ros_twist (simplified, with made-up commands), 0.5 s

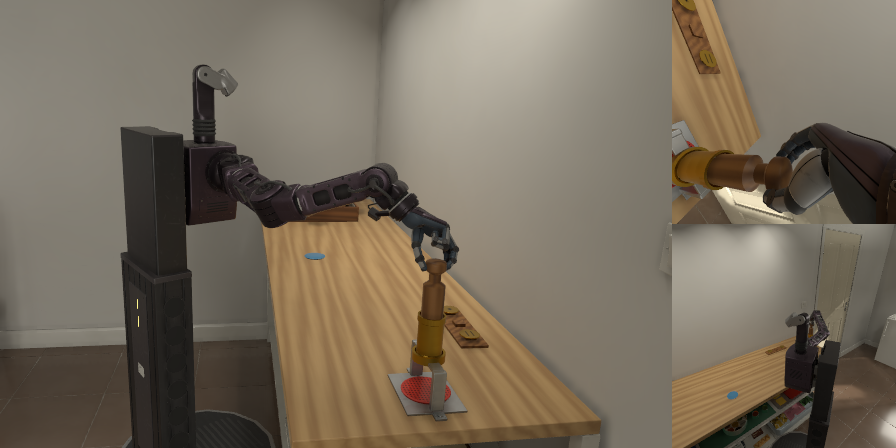R 151 -808 282, -20 -49 -85, 92 -39 1, 35, tips 12 14 104, 20 61 105, 5 62 106, -9 36 47, -18 35 43. Base. Camera -668 -1499 627, 61 75 -25, 78 -62 4

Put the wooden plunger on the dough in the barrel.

twist: {linear: {x: -0.001, y: 0.000, z: -0.054}, angular: {x: 0.00, y: 0.00, z: 0.00}}
gripper: {position: 0.020}
thumb: {thumb_x: 0.000, thumb_y: 0.000, thumb_z: 0.000}
index: {index_x: 0.000, index_y: 0.000, index_z: 0.000}
middle: {middle_x: 0.000, middle_y: 0.000, middle_z: 0.000}
ring: {ring_x: 0.000, ring_y: 0.000, ring_z: 0.000}
little: {little_x: 0.000, little_y: 0.000, little_z: 0.000}
cmd_vel: {linear: {x: 0.000, y: 0.000}, angular: {z: 0.000}}
